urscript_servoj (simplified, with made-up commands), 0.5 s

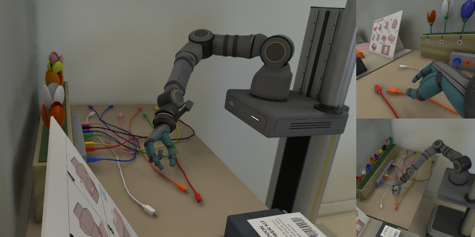R joints 43 89 62 101 -54 4 22, 503 238 42, -22 73 -64, 96 28 0, 10, tips 13 24 104, 13 56 105, 5 37 62. Torso joints 588. Base. Camera 740 908 413, -34 -88 -33, -94 33 10
servoj([0.7428, 1.5474, 1.0825, 1.7543, -0.9408, 0.0753, 0.3754])
rq_move(224)
set_thumb([0.013, 0.024, 0.104])
set_index([0.013, 0.056, 0.105])
set_middle([0.005, 0.037, 0.062])
set_torso([0.588])
set_base([0.000, 0.000, 0.0000])

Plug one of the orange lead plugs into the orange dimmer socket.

servoj([0.7395, 1.6854, 1.1700, 1.6840, -0.9816, 0.2290, 0.2619])
rq_move(222)
set_index([0.013, 0.056, 0.106])
set_base([0.000, 0.000, -0.0001])
